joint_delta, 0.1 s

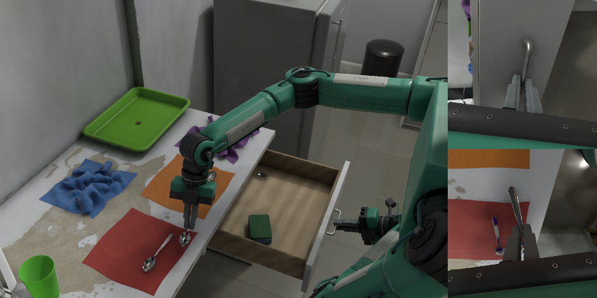R joints 82 5 -93 70 -85 66 -40, 633 137 803, -4 36 -93, -98 -21 -4, 5. L joints 25 -6 -111 97 -44 -115 6, 280 -151 667, 94 0 -34, -34 0 -94, 8. Torso joints 538. Base. Camera 235 839 1692, 31 -72 -62, -92 -40 1

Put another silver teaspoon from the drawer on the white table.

R501420500389486482550499 L500500499501503505499492 B500500500
